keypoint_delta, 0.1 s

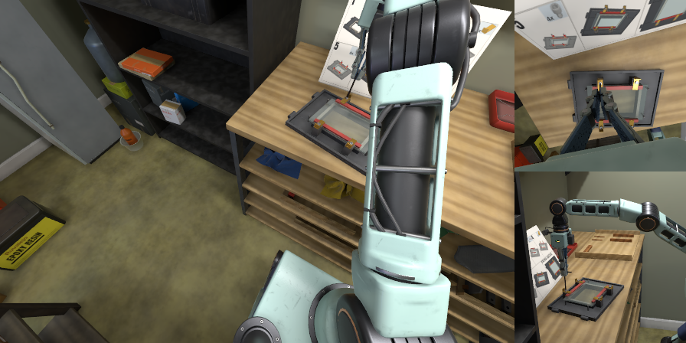R 301 370 581, 0 100 0, 87 0 -48, 4. Base. Head 30 58. Camera 1393, 0 85 53, 100 0 0

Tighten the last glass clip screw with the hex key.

R500502500510500505490500495 B500500500
